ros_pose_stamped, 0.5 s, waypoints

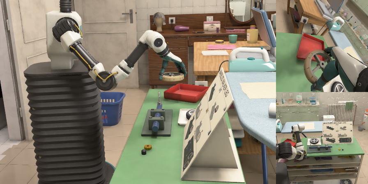R 560 -272 145, 0 0 -100, 86 51 0, 96, tips 16 -23 118, 21 112 121, 4 111 124, -12 105 121, -28 102 103. Base. Camera 322 -1998 588, 4 96 -29, 100 -5 -4
pose: {position: {x: 0.5601, y: -0.2720, z: 0.1448}, orientation: {x: 0.497, y: 0.868, z: 0.001, w: 0.001}}
gripper: {position: 0.0960}
thumb: {thumb_x: 0.0160, thumb_y: -0.0231, thumb_z: 0.1178}
index: {index_x: 0.0215, index_y: 0.1124, index_z: 0.1206}
middle: {middle_x: 0.0038, middle_y: 0.1105, middle_z: 0.1237}
ring: {ring_x: -0.0123, ring_y: 0.1055, ring_z: 0.1215}
little: {little_x: -0.0282, little_y: 0.1022, little_z: 0.1034}
base: {forward: 0.0000, left: 0.0000, turn_left: 0.000}

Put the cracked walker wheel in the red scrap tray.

pose: {position: {x: 0.5967, y: -0.2287, z: 0.1194}, orientation: {x: 0.501, y: 0.865, z: 0.001, w: 0.001}}
thumb: {thumb_x: 0.0118, thumb_y: -0.0073, thumb_z: 0.1218}
index: {index_x: 0.0198, index_y: 0.0868, index_z: 0.1266}
middle: {middle_x: 0.0052, middle_y: 0.0948, middle_z: 0.1255}
ring: {ring_x: -0.0115, ring_y: 0.0968, ring_z: 0.1233}
little: {little_x: -0.0282, little_y: 0.1025, little_z: 0.1039}
base: {forward: -0.0001, left: -0.0001, turn_left: 0.000}
